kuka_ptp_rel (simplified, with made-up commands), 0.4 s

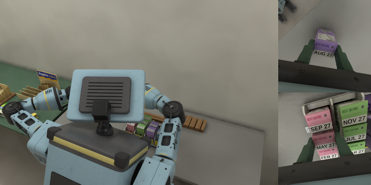R joints 131 -4 -101 70 -76 83 72, 517 84 103, 1 0 -100, 1 -100 0, 46. L joints 130 85 -98 126 92 -91 -9, 383 402 82, 0 0 -100, 77 64 0, 47. Torso joints 368. Base. Camera -403 -454 1104, 70 38 -61, 44 -90 -5

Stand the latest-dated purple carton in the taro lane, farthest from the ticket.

R: PTP_REL {A1 -0.72, A2 -0.08, A3 -0.46, A4 0.06, A5 -0.48, A6 -0.69, A7 0.15}
R: GRIP(61.2)
L: PTP_REL {A1 -0.07, A2 -0.06, A3 -0.02, A4 -0.07, A5 -0.05, A6 0.06, A7 0.00}
L: GRIP(43.6)
